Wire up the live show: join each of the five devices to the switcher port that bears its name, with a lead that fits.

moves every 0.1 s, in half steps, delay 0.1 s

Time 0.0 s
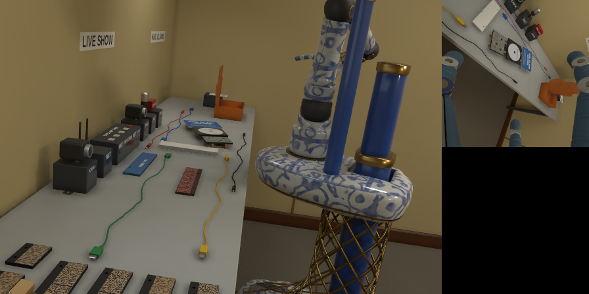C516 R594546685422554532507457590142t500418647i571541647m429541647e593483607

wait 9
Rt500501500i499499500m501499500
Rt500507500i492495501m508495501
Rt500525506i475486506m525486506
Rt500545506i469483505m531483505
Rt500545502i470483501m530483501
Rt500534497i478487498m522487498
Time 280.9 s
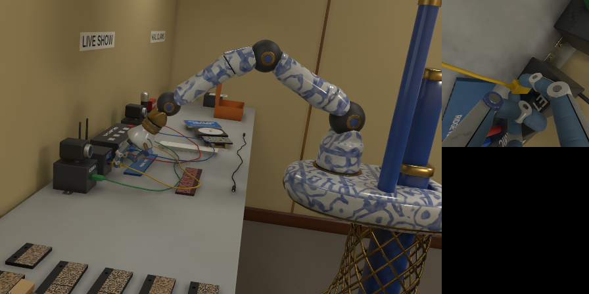C516 R435621583445584503417445509024t500529602i514506647m486506647e538525583

R495500501
hold
hold
Ri490502499m510502500
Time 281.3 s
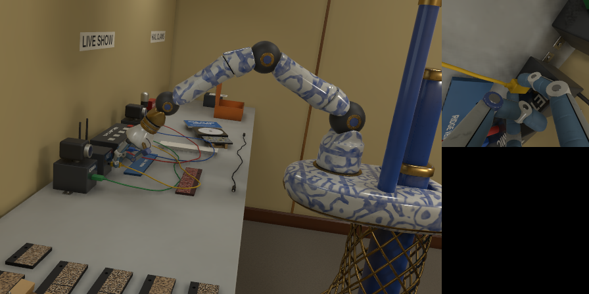C516 R434621583445584503417445509023t500529602i514504647m486504646e538526583

Ri485503498m515504499
Ri480503496m519505498
Ri476504493m524506494
Ri472504488m527507490
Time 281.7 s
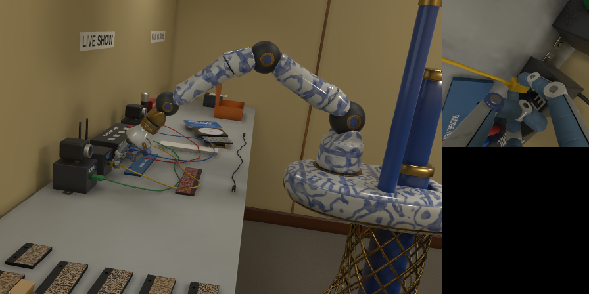C516 R434621583446584503417445509022t500529602i514504650m487504650e538526583

Ri471504487m528508487
hold
hold
hold
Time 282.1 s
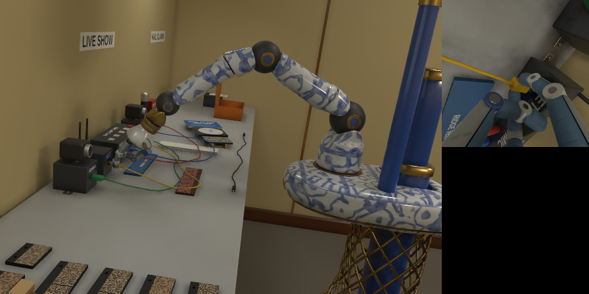C516 R435621583446584503417446509023t500529602i514506651m487506650e538525583

hold
R492498502
R487498502
R486498501
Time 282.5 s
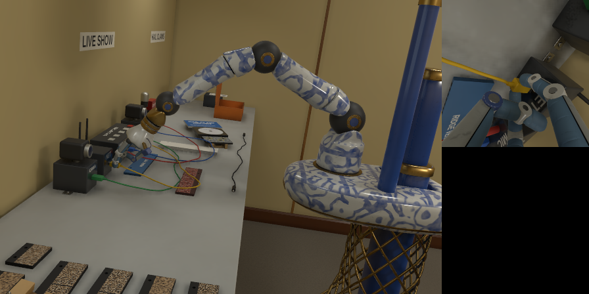C516 R434621583446584503417446509023t500529602i514507651m487507650e538526583

R486498501
R485498503
R484498504
Rm528507488
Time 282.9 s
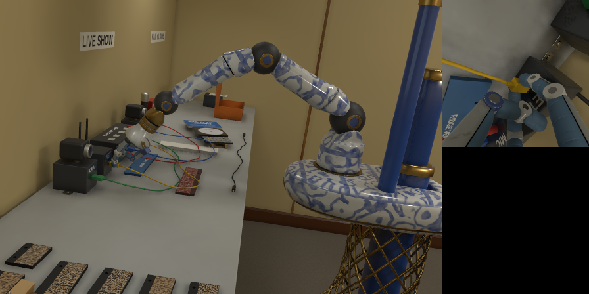C516 R434620583446584503416446509022t500529602i514506650m487506650e537526584

R485498503i472504487
hold
R487500502
hold
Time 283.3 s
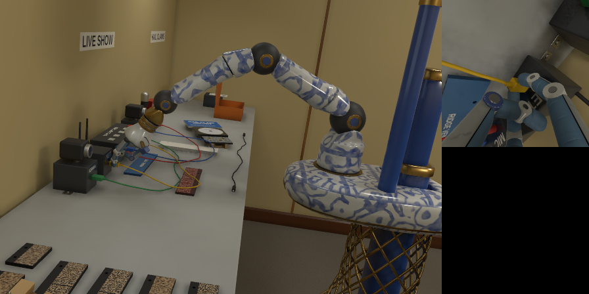C516 R433620584446584503416446509022t500529602i514505649m487504649e537527584

hold
R495502501
R502502501
R504502500
R507500500
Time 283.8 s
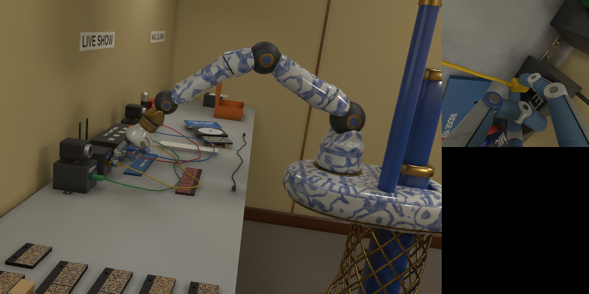C516 R434620584446584503416446509023t500529602i514507650m488506650e537526584

R504500500
hold
hold
Ri496502498m503503498
Ri507504500m489506500
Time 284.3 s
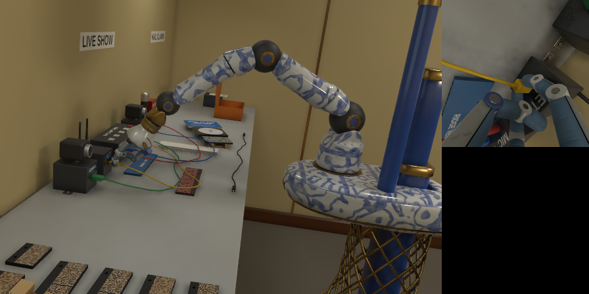C516 R435620584446584503417446509026t500529602i514511651m488511650e538525583

Ri510505500m486508500
Ri510506501m485509501
Ri503501499m497500499
Ri498497498m503496498
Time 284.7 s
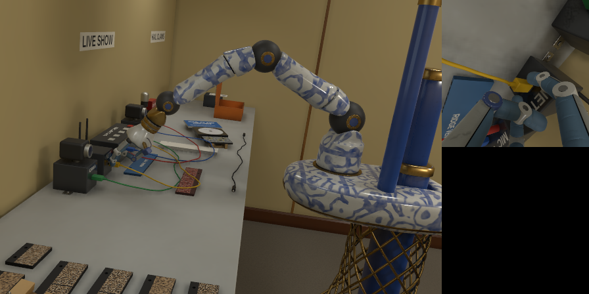C516 R434620584445584503417445509042t500529602i523516651m475518650e538525583

Ri497496497m505494497
hold
Ri500499498
Rm501499499
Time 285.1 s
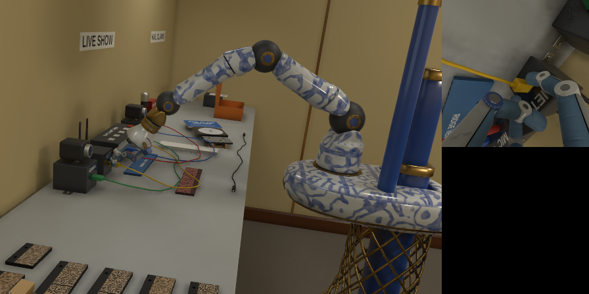C516 R435620584445584503417445509036t500529602i521512647m478513648e538525583

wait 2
R514502499501504494500
R525504496503506490500
R519504495502504492500
hold
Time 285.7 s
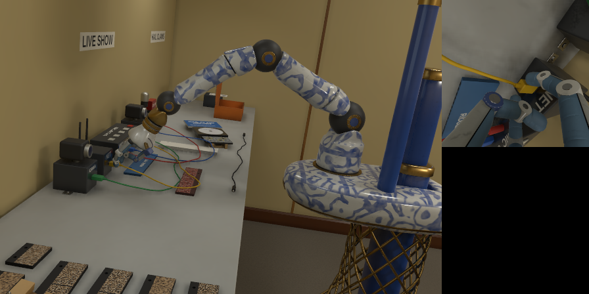C516 R437621583448586505415448510036t500529602i521512647m479512647e539524582

hold
R500498500
Ri492495500m508495500
Ri485491499m515491499
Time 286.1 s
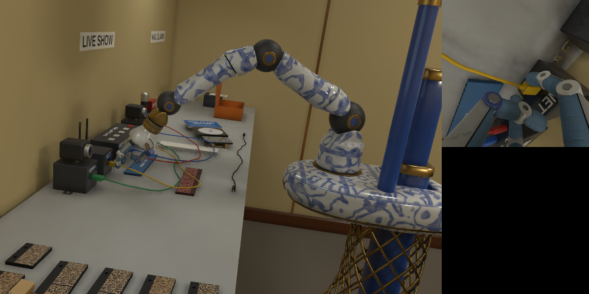C516 R438621583450586506414449510036t500529602i521512647m479512647e539524581

Ri486492498m514492498
hold
Ri495497498
Ri491495497m507496497
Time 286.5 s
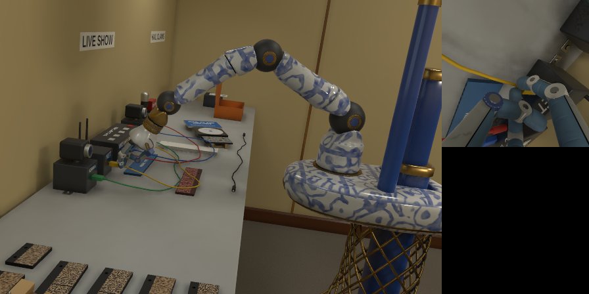C516 R438621583450586506414449510017t500529602i509505647m491505647e539524581

Ri488494495m510495496
R502500501i485493494m513494495
Ri483493491m516494492
Ri482493489m518494490
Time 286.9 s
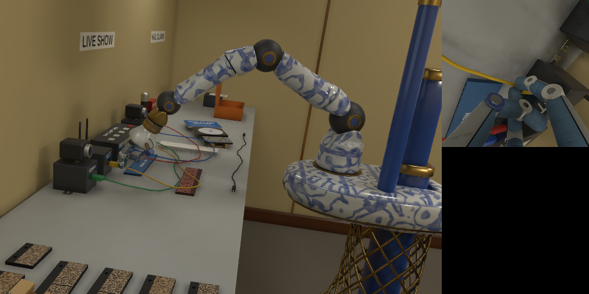C516 R438621583450586506414449510015t500529602i508503647m492503647e539524581

Ri481494486m520494487
hold
hold
hold
R496500502
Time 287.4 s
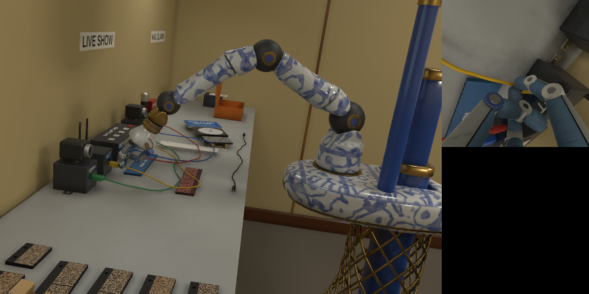C516 R438621583449586506415449510014t500529602i508502646m493502646e539524581

R489500503
R485500503
R482502503
R479502504i494509501m503509501
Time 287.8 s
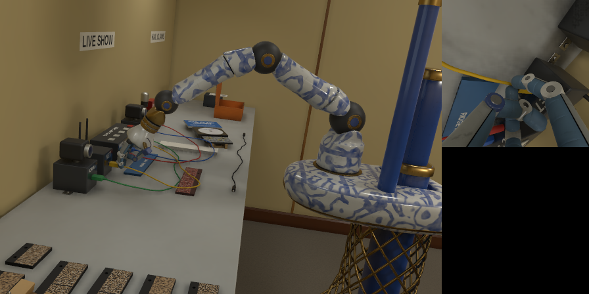C516 R436621584450586506414450510015t500529602i509496644m493496644e537527582

R477500503i491516502m505516502
R475500504i491521502m506523502
R467500504i492522502m506524502
R465502505i493523502m507523502
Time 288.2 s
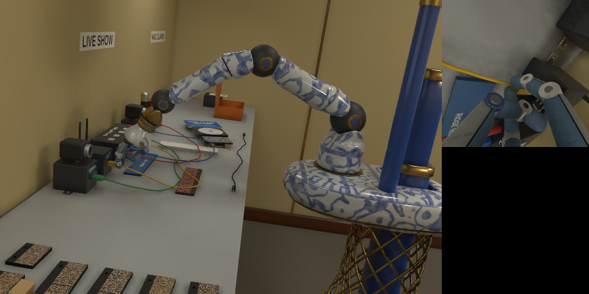C516 R434621583451587506414451510015t500529602i508496645m491497645e536528582

R459500506i494524502m507523503
hold
hold
hold
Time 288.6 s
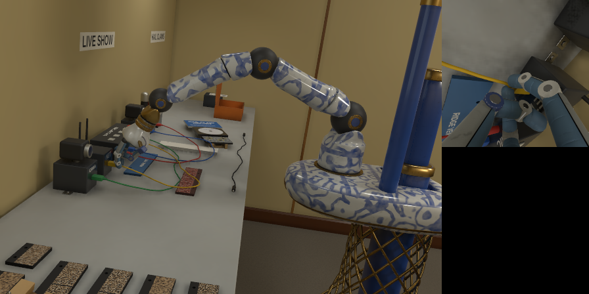C516 R433621584452588506413452511018t500529602i508492643m491493643e535531583

R479504504
R492506502
R501506503
R506504501
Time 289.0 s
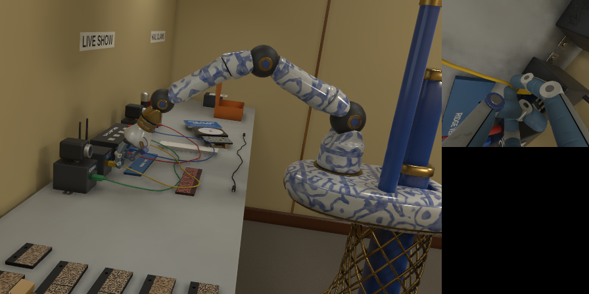C516 R435621584451587506414451510015t500529602i509498645m491498645e536529582

R511504502
R513504501i495500498m504500498
R508502502i492493495m507493494
Ri489487492m510486491
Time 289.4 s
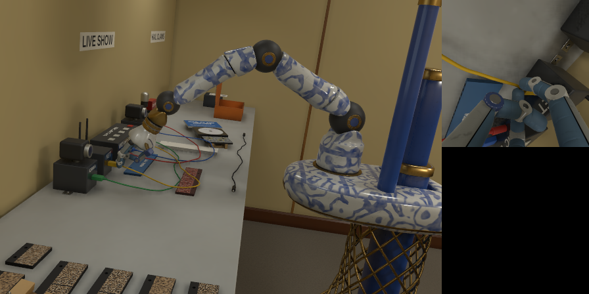C516 R438622583450586506414449510020t500529602i510509648m491509648e538525581

Ri488487491m512485489
Rm511489491
Ri488488491m503499499
Rm500504502
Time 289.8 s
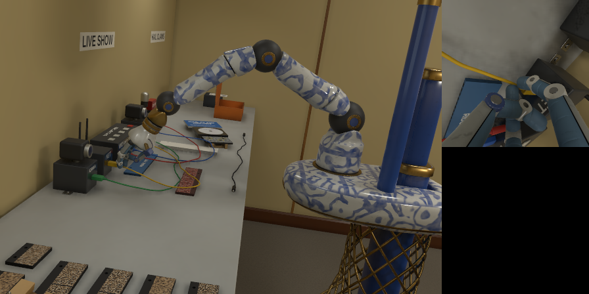C516 R437621583449586506415449510014t500529602i510505647m496497642e538524581

Ri502499498m492509504
Ri513506498m486512502
Rm485511502
Ri514509501m487509502
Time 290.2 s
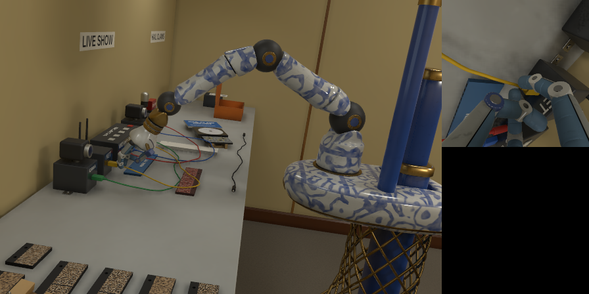C516 R438622584450586506414449510028t500529602i518508645m485508645e539524581

Ri506505501m492505501
Ri502503501
hold
hold
hold
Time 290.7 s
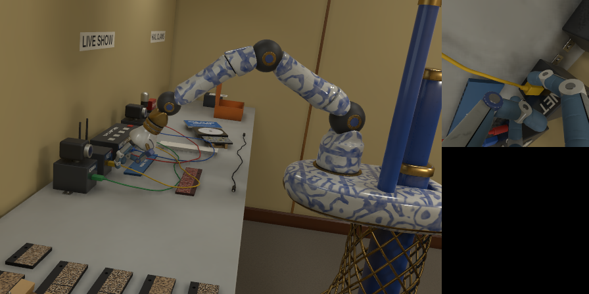C516 R438622583450586506414449510039t500529602i523514646m477513646e539524581

hold
R508480498500498500500
R521462492500494500500
R547456479500484500500
R567462465501472498500
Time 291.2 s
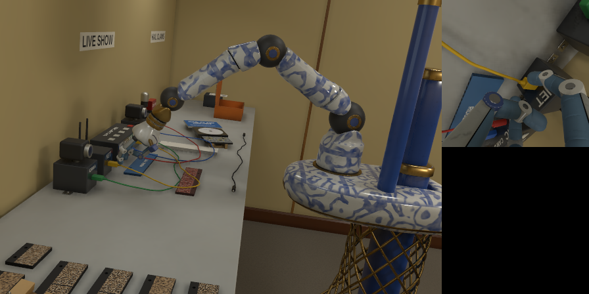C516 R443616581449586503414449505039t500529602i523514646m477513646e543517582

R576474459501464498500
R579486453500462500500
R579496453498462499500
R578500451499462497500
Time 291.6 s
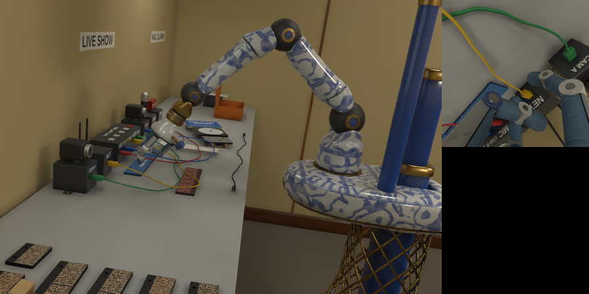C516 R457612572449586492415449485039t500529602i523514646m477513646e550508587

R577504452499462497500
R578506451499462497500
R578506451498462499500
R576506450498462499500
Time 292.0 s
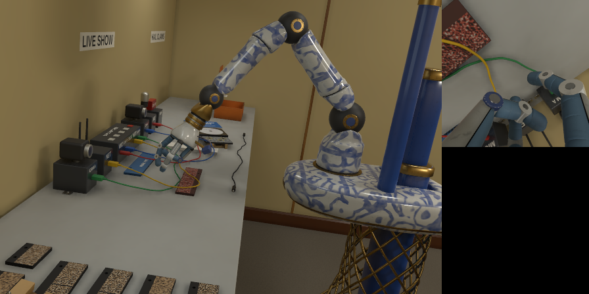C516 R476613560455586477424449460039t500529602i523514646m477513646e558501595

R576506450499462497500
R576506450499462497500
R576506450498462499500
R575506451498460499500
